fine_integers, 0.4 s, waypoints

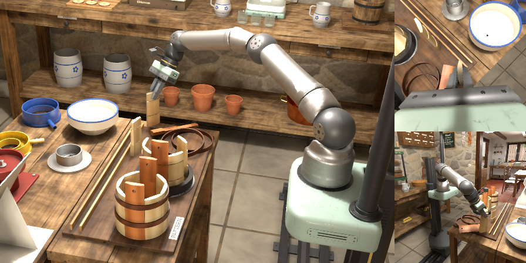R 670 -353 157, 35 42 -84, 77 -64 0, 11. Base. Camera 187 1356 1042, 15 -85 -50, -98 -20 4
67039,-35318,15710,-25350,-11983,-7499,1097,0,0,0

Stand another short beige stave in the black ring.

57923,-26526,22030,-26515,-15757,-6589,39,4,18,-1
